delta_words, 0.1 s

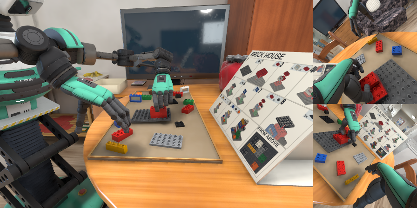R -142 188 355, 0 100 0, 99 0 17, 96, tips 15 -12 123, 21 106 124, 4 106 125, -13 107 122, -28 104 102. L 3 229 561, 1 100 1, 11 -1 99, 23, tips 18 -20 106, 17 -73 108, 6 -44 74, -10 -40 66, -22 -39 60. Base. Camera 287, -1 34 94, 100 3 0

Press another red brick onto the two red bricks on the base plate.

R right 0 L down 5 close 1t498499500i500500500m500500500r500500500l500500500 B500500500
